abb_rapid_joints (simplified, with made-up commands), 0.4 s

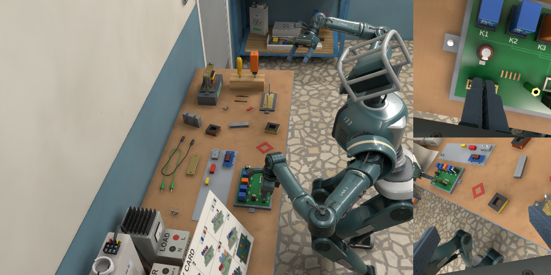R joints 55 116 -37 108 -26 74 -31, 331 -383 302, 42 67 -62, 62 -71 -34, 110. L joints 82 62 -83 122 -104 86 59, 426 246 48, 21 0 -98, -1 -100 -1, 3. Torso joints 249. Base. Camera 301 1310 1357, 22 -71 -67, -97 -20 -11
T_ROB_R: MoveAbsJ [55.4,116.3,-36.8,108.4,-26.1,74.3,-30.8], v10, fine, tool0;
T_ROB_R: g_MoveTo 110.0;
T_ROB_L: MoveAbsJ [82.2,62.0,-82.8,121.7,-103.7,86.0,59.1], v10, fine, tool0;
T_ROB_L: g_MoveTo 3.2;
Set_torso [249.3];
Set_base [0.0,0.0,0.0];

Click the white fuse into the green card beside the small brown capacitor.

T_ROB_L: MoveAbsJ [82.7,57.0,-82.7,111.9,-93.6,92.6,54.1], v100, fine, tool0;
T_ROB_L: g_MoveTo 0.0;
Set_base [0.1,-0.1,0.0];
